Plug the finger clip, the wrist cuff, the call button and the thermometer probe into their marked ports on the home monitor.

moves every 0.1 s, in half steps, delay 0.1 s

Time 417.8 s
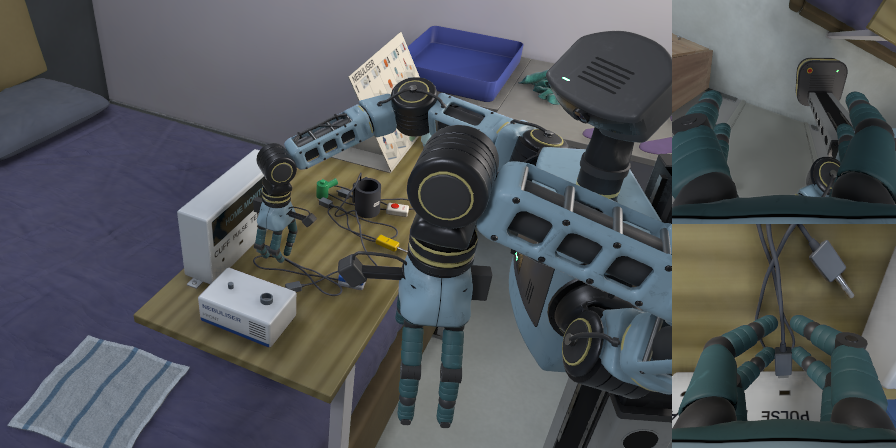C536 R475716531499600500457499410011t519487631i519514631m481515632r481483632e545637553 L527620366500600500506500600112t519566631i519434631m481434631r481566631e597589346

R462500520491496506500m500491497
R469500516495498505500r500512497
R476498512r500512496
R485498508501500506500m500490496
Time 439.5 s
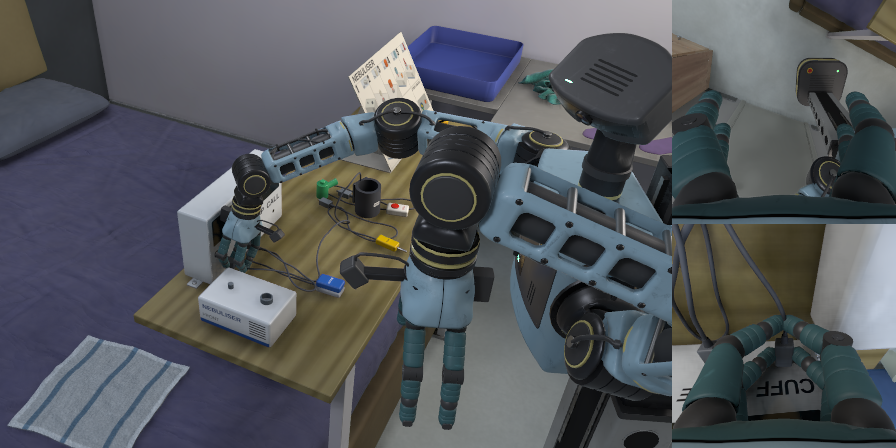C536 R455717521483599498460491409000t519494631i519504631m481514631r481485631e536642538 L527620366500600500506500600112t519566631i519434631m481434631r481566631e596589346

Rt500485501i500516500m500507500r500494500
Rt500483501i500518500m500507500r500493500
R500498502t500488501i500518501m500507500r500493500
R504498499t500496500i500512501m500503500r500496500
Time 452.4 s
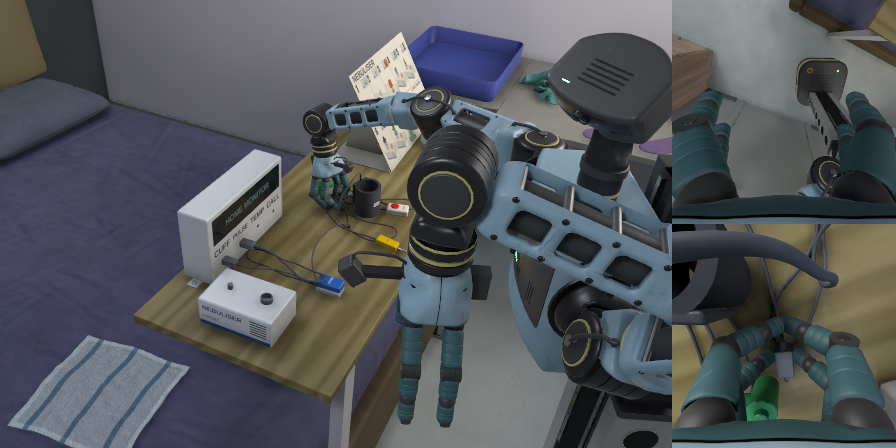C536 R506724592518597481428500431000t518493629i519506628m481515630r481484630e559647565 L527620366500600500506500600112t519566631i519434631m481434631r481566631e596589346

Rt500499500i500499499m500494498r500506498
Rt500496502i500503501m500498500r500502500
Rt500497501
Rm500497499r500503499
Rt500511494i500484491m500480491r500520491
Rt500523486i500469477m500464478r500536478
Rt500526481i500464468m500458468r500542468
Rt500519487i500472478m500465477r500535477
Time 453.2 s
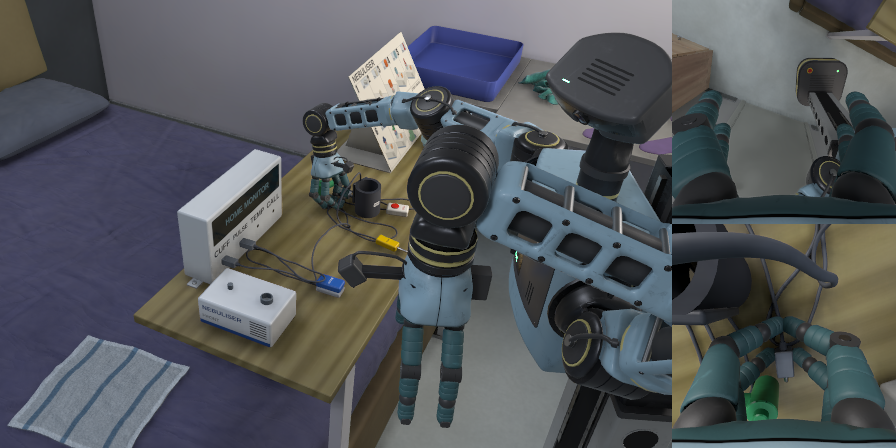C536 R506724592518597481428500431000t518495628i519505627m481514630r481485630e559647565 L527620366500600500506500600112t519566631i519434631m481434631r481566631e596589346

Rt500513493i500479486m500472485r500528485
Rt500507496i500488492m500481491r500519491
Rt501500500i500497498m500490496r500510496
Rt500495502i500505502m500498499r500502499
Ri500505502
hold
Rt500512494i500484490m500478490r500522490
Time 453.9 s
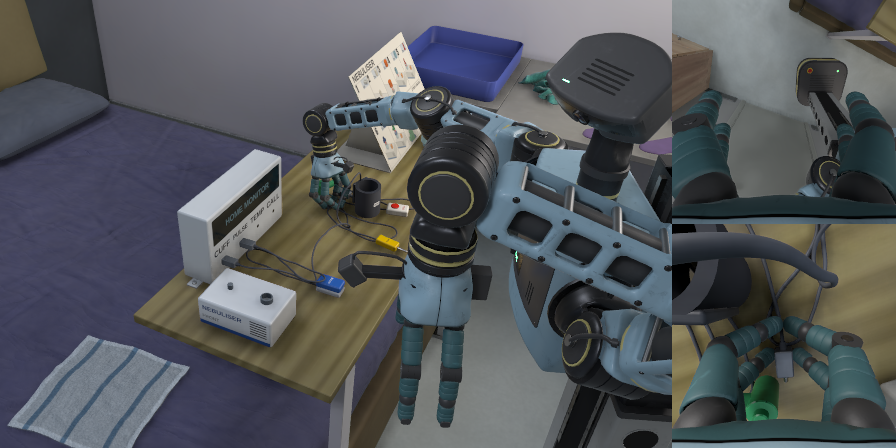C536 R506724592518597481428500431002t518490629i519509629m481516630r481483630e559647565 L527620366500600500506500600112t519566631i519434631m481434631r481566631e596589346

Rt500524485i500468476m500464477r500537477
Rt500526482i500464469m500458469r500542469
Rt500518488i500473480m500465477r500535478
Rt500512493i500481488m500472485r500528485
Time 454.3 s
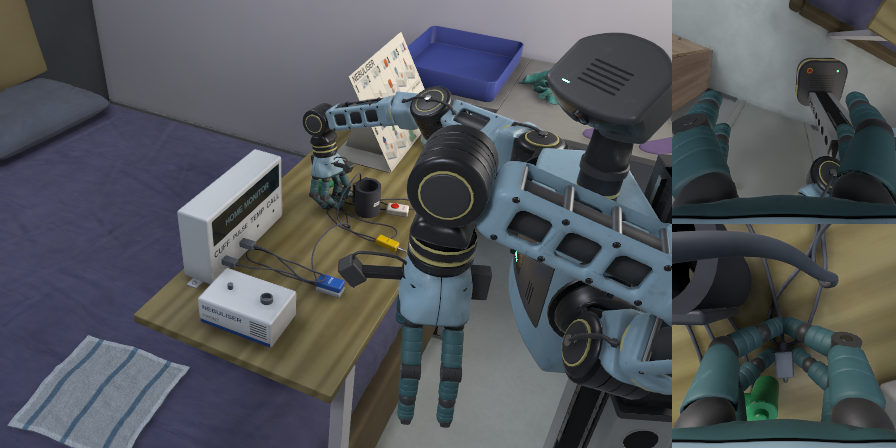C536 R506724592518597481428500431000t518494627i519504626m481514630r481485630e559647565 L527620366500600500506500600112t519566631i519434631m481434631r481566631e596589346

Rt501506497i500490494m500481491r500519491
Rt501500500i500499499m500490496r500510496
Rt500495503i500507503m500498500r500502500
Rt500495503
hold
Rt500511494i500484491m500478490r500522490
Rt500524484i500467476m500463476r500537476
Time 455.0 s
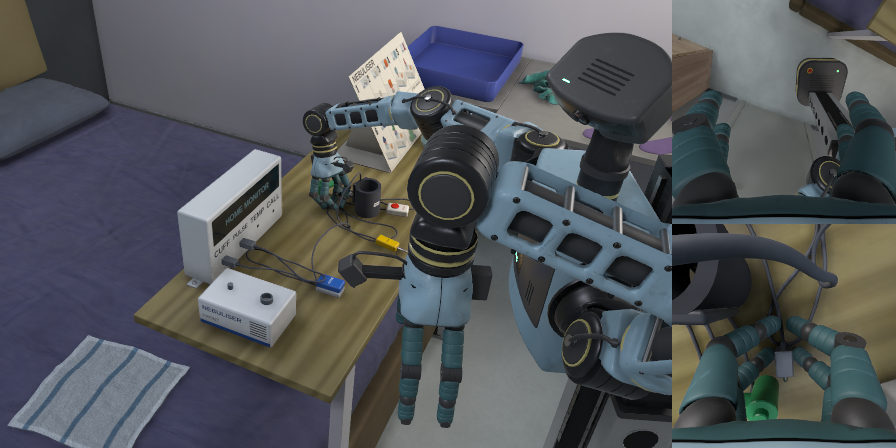C536 R506724592518597481428500431005t518489630i519510629m481516631r481483631e559647565 L527620366500600500506500600112t519566631i519434631m481434631r481566631e596589346

R501498498t500526482i500464471m500459470r500541470
R494494485t500518489i500475482m500466478r500534479
R482488469t500511494i500483489m500474486r500526486
R469486450500494500500t500505498i500491496m500483492r500518492
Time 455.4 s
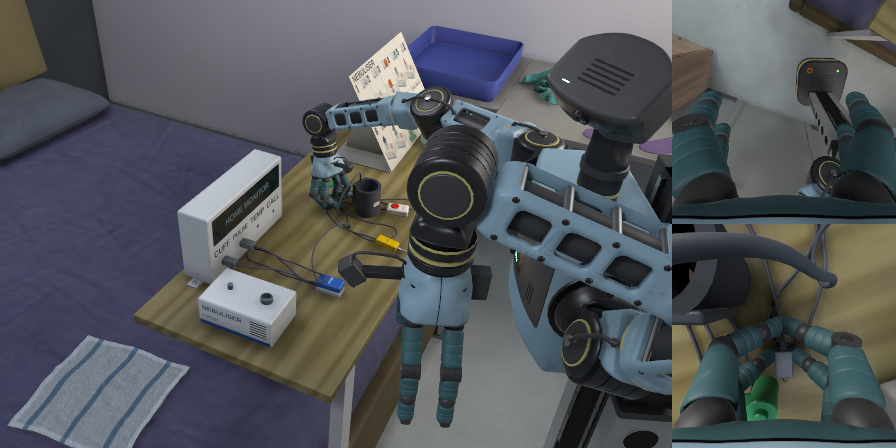C536 R506724591518597481428500431000t518495627i519504626m481514630r481485630e559646565 L527620366500600500506500600112t519566631i519434631m481434631r481566631e596589346

R464488435502486501500t500499501i500500501m500492497r500508497
R461492425503478503500t500495502i500507503m500498499r500502499
R464494420503474505500e486480495
R469496425503470503500t500498501i500503501m500495499r500505499
